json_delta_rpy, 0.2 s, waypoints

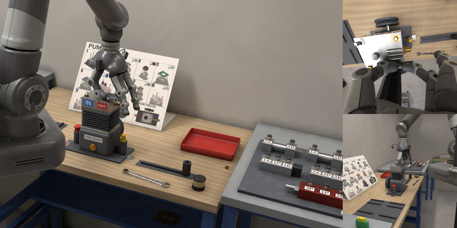R 392 211 994, -1 0 -100, 53 -85 0, 7, tips 0 -15 158, 30 96 176, 0 15 160, -30 95 176. Base. Camera -183 -1186 1596, 47 79 -39, 88 -47 9

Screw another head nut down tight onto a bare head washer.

{"arm": {"position": {"x": -0.7, "y": -0.4, "z": 2.5}, "rotation": {"roll": 0.0, "pitch": -0.1, "yaw": 0.0}, "grip": 0.03, "thumb": {"thumb_x": 0.0, "thumb_y": -1.0, "thumb_z": 0.0}, "index": {"index_x": 0.0, "index_y": 0.1, "index_z": 0.0}, "middle": {"middle_x": 0.0, "middle_y": 1.0, "middle_z": 0.0}, "ring": {"ring_x": 0.0, "ring_y": -0.1, "ring_z": 0.0}}, "base": {"forward": -0.1, "left": 0.0, "turn_left": 0.0}}
